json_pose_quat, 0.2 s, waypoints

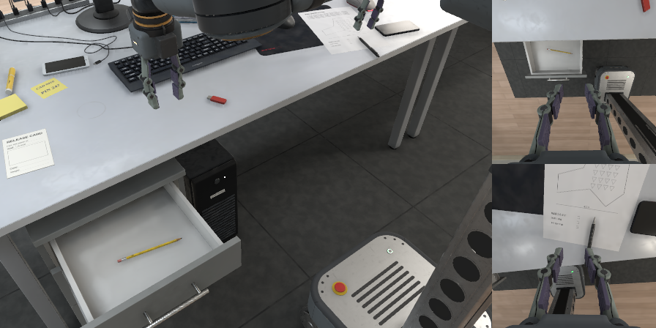R 567 -284 341, 13 10 -99, -20 -97 -12, 40. L 408 475 485, 0 0 -100, 0 -100 0, 40. Camera -239 753 974, 58 -42 -70, -59 -81 0
{"right": {"position": [0.567, -0.284, 0.341], "rotation": [0.055, -0.991, 0.106, -0.060], "gripper": 0.040}, "left": {"position": [0.408, 0.475, 0.485], "rotation": [0.000, -1.000, 0.000, 0.001], "gripper": 0.040}}

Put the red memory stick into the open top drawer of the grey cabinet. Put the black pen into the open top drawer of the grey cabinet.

{"right": {"position": [0.534, -0.308, 0.322], "rotation": [0.075, -0.983, 0.144, -0.084]}, "left": {"position": [0.408, 0.475, 0.484], "rotation": [-0.001, -1.000, 0.000, 0.002]}}
